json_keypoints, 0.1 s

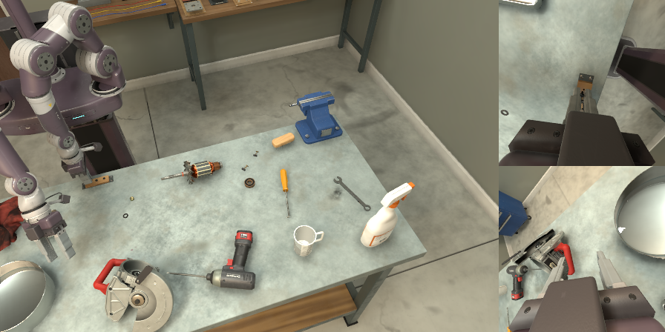R 620 -17 1072, 58 11 -81, -31 -89 -34, 56. L 249 17 938, 1 0 -100, -100 -2 -1, 8. Base. Camera 1205 389 2007, -60 16 -78, 30 95 -3
{"right": {"points": [550.6, -29.8, 1169.2, 632.4, 16.6, 1085.4, 608.5, -50.9, 1059.4]}, "left": {"points": [247.9, 16.8, 1058.1, 234.8, 16.5, 938.0, 263.1, 17.0, 938.2]}, "base": [0.0, 0.0, 0.000]}

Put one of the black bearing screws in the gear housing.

{"right": {"points": [550.7, -29.5, 1169.2, 632.4, 16.7, 1085.3, 608.5, -50.8, 1059.4]}, "left": {"points": [263.2, 25.9, 1077.5, 255.8, 23.6, 957.0, 282.7, 24.9, 958.3]}, "base": [-0.1, -0.1, 0.000]}
